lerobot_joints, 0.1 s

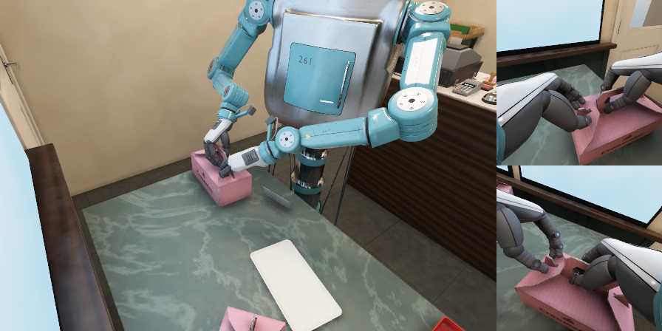R joints -3 39 -34 127 -5 -67 88, 369 -186 100, 19 37 -91, 89 -46 0, 0, tips 15 38 125, 21 52 125, 4 52 125. L joints 67 13 -106 86 31 -20 94, 395 -133 114, -29 -56 -78, -89 46 0, 24, tips 15 -27 124, 21 -67 126, 4 -65 124. Torso joints 457. Base. Camera 991 259 641, -71 -40 -58, -51 86 3
{"right_j1.pos": -3.3, "right_j2.pos": 39.3, "right_j3.pos": -34.4, "right_j4.pos": 127.4, "right_j5.pos": -4.5, "right_j6.pos": -67.4, "right_j7.pos": 88.1, "right_grip.pos": 0, "right_thumb_x.pos": 15.4, "right_thumb_y.pos": 38.1, "right_thumb_z.pos": 124.7, "right_index_x.pos": 20.8, "right_index_y.pos": 52.0, "right_index_z.pos": 125.2, "right_middle_x.pos": 4.1, "right_middle_y.pos": 52.2, "right_middle_z.pos": 125.2, "left_j1.pos": 66.6, "left_j2.pos": 13.1, "left_j3.pos": -106.2, "left_j4.pos": 85.8, "left_j5.pos": 31.4, "left_j6.pos": -20.0, "left_j7.pos": 93.8, "left_grip.pos": 25, "left_thumb_x.pos": 14.8, "left_thumb_y.pos": -26.8, "left_thumb_z.pos": 124.0, "left_index_x.pos": 21.1, "left_index_y.pos": -67.4, "left_index_z.pos": 125.9, "left_middle_x.pos": 3.9, "left_middle_y.pos": -64.8, "left_middle_z.pos": 123.7, "t1.pos": 456.9, "forward.pos": 0.0, "left.pos": 0.0, "turn_left.pos": 0.0}

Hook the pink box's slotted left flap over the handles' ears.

{"right_j1.pos": -3.4, "right_j2.pos": 39.3, "right_j3.pos": -34.4, "right_j4.pos": 127.3, "right_j5.pos": -4.4, "right_j6.pos": -67.4, "right_j7.pos": 88.2, "right_grip.pos": 0, "right_thumb_x.pos": 17.2, "right_thumb_y.pos": 52.5, "right_thumb_z.pos": 119.9, "right_index_x.pos": 20.2, "right_index_y.pos": 44.5, "right_index_z.pos": 122.1, "right_middle_x.pos": 4.5, "right_middle_y.pos": 45.4, "right_middle_z.pos": 122.1, "left_j1.pos": 66.3, "left_j2.pos": 11.8, "left_j3.pos": -106.4, "left_j4.pos": 85.2, "left_j5.pos": 30.4, "left_j6.pos": -21.4, "left_j7.pos": 94.4, "left_grip.pos": 27, "left_thumb_x.pos": 14.9, "left_thumb_y.pos": -26.5, "left_thumb_z.pos": 124.0, "left_index_x.pos": 21.1, "left_index_y.pos": -67.3, "left_index_z.pos": 126.0, "left_middle_x.pos": 3.9, "left_middle_y.pos": -67.6, "left_middle_z.pos": 125.4, "t1.pos": 456.0, "forward.pos": 0.0, "left.pos": 0.1, "turn_left.pos": 0.0}
